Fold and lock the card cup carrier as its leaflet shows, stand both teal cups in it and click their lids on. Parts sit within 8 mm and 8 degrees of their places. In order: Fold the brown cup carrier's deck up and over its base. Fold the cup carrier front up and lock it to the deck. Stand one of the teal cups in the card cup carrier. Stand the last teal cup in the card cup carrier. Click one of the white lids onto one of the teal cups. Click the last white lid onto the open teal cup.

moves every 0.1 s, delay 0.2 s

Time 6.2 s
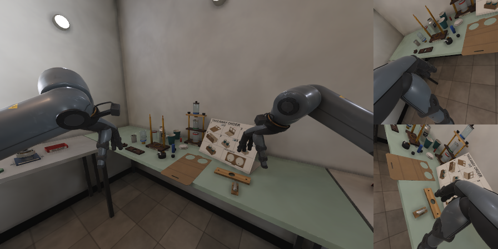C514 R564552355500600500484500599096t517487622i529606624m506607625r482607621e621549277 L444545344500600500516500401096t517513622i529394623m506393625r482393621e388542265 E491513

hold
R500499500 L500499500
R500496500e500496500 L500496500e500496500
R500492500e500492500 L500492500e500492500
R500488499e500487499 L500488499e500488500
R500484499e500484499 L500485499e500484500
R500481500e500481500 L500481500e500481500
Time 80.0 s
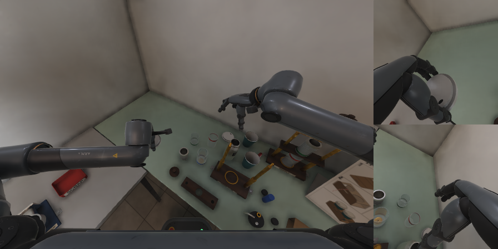C549 R552596346500600500452500588096t517487622i529607623m506607624r487540567e628561262 L464622334500600500535500406078t517501624i528406624m506406624r486457556e387565274 E500549

R498499499 L498499498 B506499489
B503499493
B500499488
B500499471
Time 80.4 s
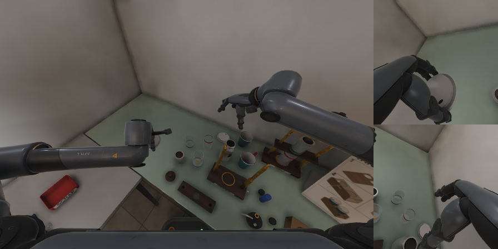C549 R552596346500600500452500588096t517487622i529607623m506607624r487540567e628561262 L464622334500600500535500406078t517501624i528406624m506406624r486457556e387565276 E500549

R502500499 L501500500 B500499452
L503500501 B500499438
L504500501 B499499433
R502500499 B500499435
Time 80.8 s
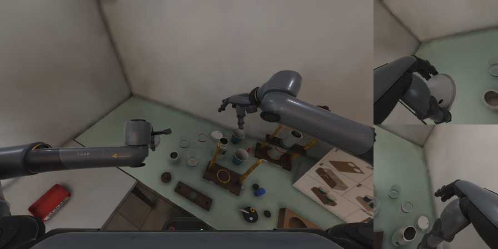C549 R552596346500600500452500588096t517487622i529607623m506607624r487540567e628561265 L464622334501600500535500406078t517501624i528406624m506406624r486457556e387565274 E500549

B500499442
R498499499 B499499456
L498500500 B499499474
hold
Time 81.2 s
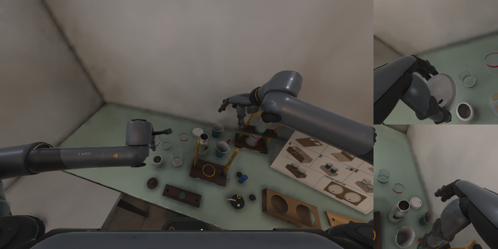C549 R552596346500600500452500588096t517487622i529607623m506607624r487540567e627561264 L464622334500600500535500406078t517501624i528406624m506406624r486457556e386565275 E500549

R497500501 L498500500
L498500500
hold
hold
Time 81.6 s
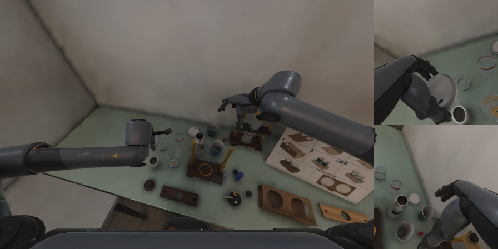C549 R552596346500600500452500588096t517487622i529607623m506607624r487540567e628561262 L464622334500600500535500406078t517501624i528406624m506406624r486457556e387565277 E500549

hold
hold
hold
hold
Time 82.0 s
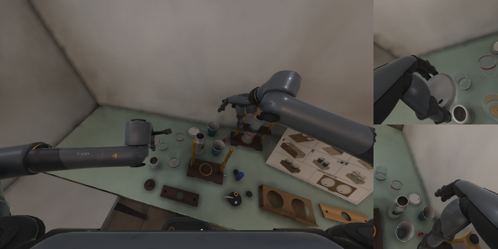C549 R552596346500600500452500588096t517487622i529607623m506607624r487540567e628561263 L464622334500600500535500406078t517501624i528406624m506406624r486457556e387565277 E500549

R499508509t500503501i500496501m500496500 B500500500
R499518519t500507502i499493502m500496501
R499528529t500502501i500497501m500498500
R499534536t500506502i500496502m500496501
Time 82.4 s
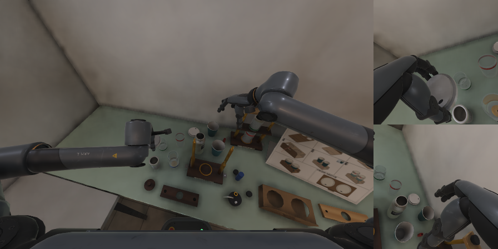C549 R552598349500600500452500588096t517488622i529604624m506605624r487540567e628562264 L464622334500600500535500406078t517501624i528406624m506406624r486457556e387565277 E500549

R498538540t500499500i500501500m500499500
R498538541i500501500
R498539541
R498538540
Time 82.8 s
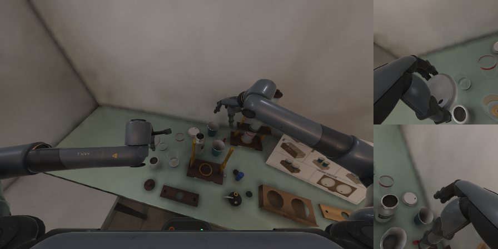C549 R551613364500600499452501588093t517492624i529601625m506602625r487540567e622573273 L464622334500600500535500406078t517501624i528406624m506406624r486457556e387565276 E500549

R499538540501499500500
R499537539
R499535531
R499531520
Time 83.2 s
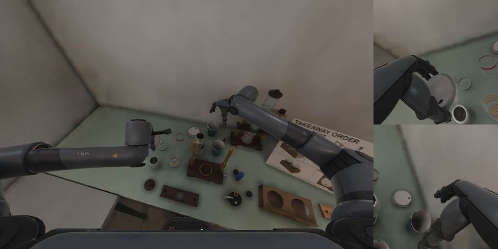C549 R550630381500600499451501587096t517491623i529603625m506603625r487540567e611581283 L464622334500600500535500406078t517501624i528406624m506406624r486457556e387565277 E500549

R500528510
R501524503
R501515500
hold
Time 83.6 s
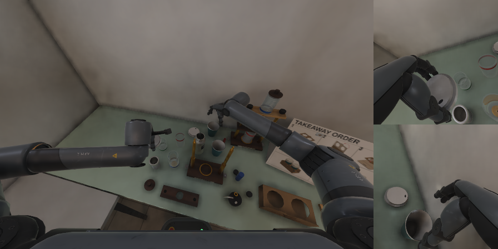C549 R550643388500600499451501587096t517491623i529603625m506603625r487540567e603586288 L464622334500600500535500406078t517501624i528406624m506406624r486457556e387565276 E500549

hold
Lt499491501m500504500
R500502500
R500513500
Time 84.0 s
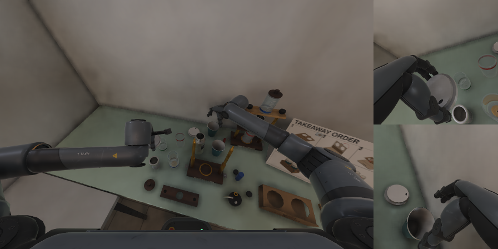C549 R550646388500600500451500587096t517491623i529603625m506603625r487540567e602588288 L464622334500600500535500406078t517501624i528406624m506406624r486457556e387565276 E500549

R500524500501501500500
R500528501 Lt502491501i500505501
R500525501
R500523500
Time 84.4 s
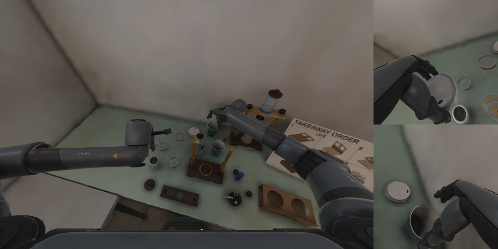C549 R550653389500600500452500588096t517491623i529603625m506603625r487540567e600590288 L464622334500600500535500406078t515501623i528406624m506406624r486457556e387565277 E500549

R500519499
R500512500
hold
hold
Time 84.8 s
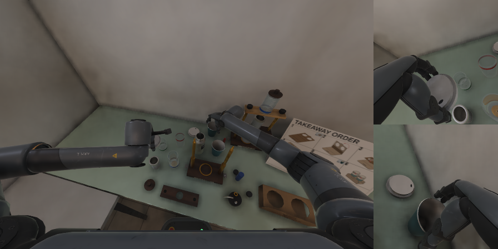C549 R550662388500600500452500588096t517491623i529603625m506603625r487540567e597593288 L464622334500600500535500406078t516501624i528406625m506406624r486457556e387565276 E500549

Rt500505501i500497500m500498500
Rt500507501i500495500m500496500
Ri500495500m500496500
Rt499504500i500496500m500496500
Rt499503500i500495500m500496500
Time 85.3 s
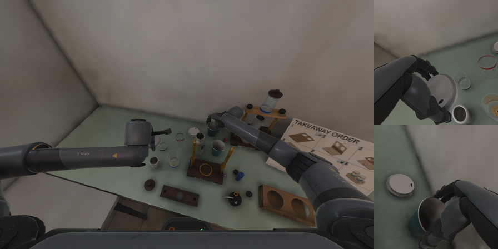C549 R550662389500600501452500588085t517497624i528598625m506600625r487540567e597593288 L464622334500600500535500406078t516501624i528406625m506406624r486457556e387565277 E500549

Rm500496500
Rt500503500i500496500m500495500
Ri500496500m500495500
Rt500503500i500496500m500495500
Ri500496500m500495500
Rt500500499i500501500m500495500
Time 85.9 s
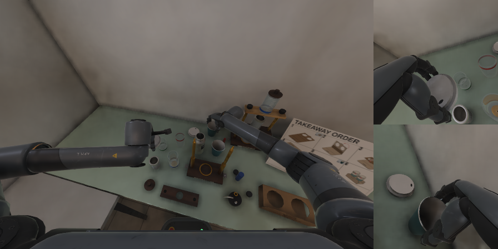C549 R550662389500600501452500588073t517502624i528590625m506592625r487540567e597593288 L464622334500600500535500406078t516501624i528406625m506406624r486457556e387565277 E500549

Rt500498500i500501500m500495500
Rt500498500m500495500
Rt500504501i500498500m500499500
Rt500510500i500496500m500499499r500500498
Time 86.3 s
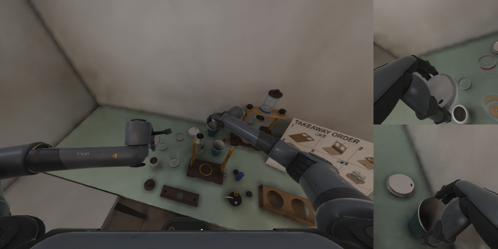C549 R550662389500600501452500588072t517500624i528590625m506587625r487540567e597593288 L464622334500600500535500406078t516501624i528406625m506406624r486457556e387565276 E500549

Rt501515500i500494500m500498499r500500497
Rt500511500m500495499
Ri500493500m500493499r500500497
Rr500500497
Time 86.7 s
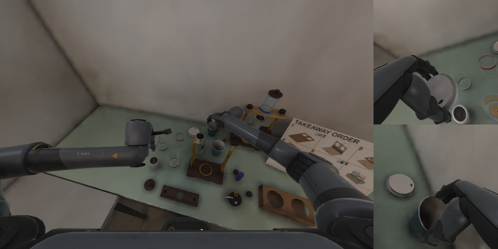C549 R550662389500600501452500588067t517505624i527589625m506588624r487541564e597593288 L464622334500600500535500406078t516501624i528406625m506406624r486457556e387565276 E500549

Rt501509500
Rt501510500m500494500r500500497
R500497499
R500486499e507493501
R500473500i500495500r500501498
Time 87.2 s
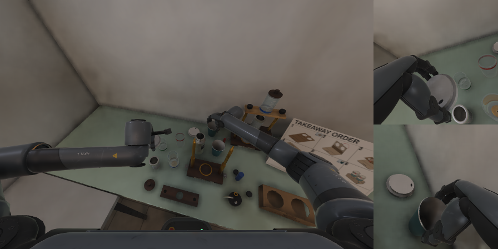C549 R550662389500600501452500588067t517504624i527588625m506587624r487541561e597593288 L464622334500600500535500406078t516501624i528406625m506406624r486457556e387565276 E500549

R500458500
R500448499
R500442499r500501498
R500441499
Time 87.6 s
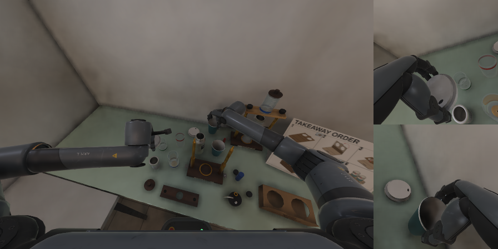C549 R550651389500600501452499588067t517504624i527588625m506587625r487541558e601589288 L464622334500600500535500406078t516501624i528406625m506406624r486457556e387565276 E500549

R500443499
R500443500e509475506
R501443499
R502443497
